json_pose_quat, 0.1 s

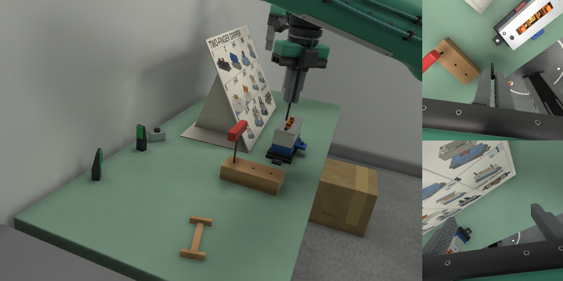R 659 -126 1029, -1 0 -100, 0 -100 0, 110. L 419 183 980, -1 1 -100, -52 -86 -1, 7. Camera 27 927 1217, 58 -71 -41, -74 -67 12
{"right": {"position": [0.659, -0.126, 1.029], "rotation": [0.000, -1.000, 0.000, 0.003], "gripper": 0.110}, "left": {"position": [0.419, 0.183, 0.980], "rotation": [0.004, -0.963, 0.268, 0.004], "gripper": 0.007}}

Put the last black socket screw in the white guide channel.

{"right": {"position": [0.658, -0.125, 1.029]}, "left": {"position": [0.441, 0.130, 0.987], "rotation": [-0.001, -0.994, 0.112, 0.001], "gripper": 0.000}}
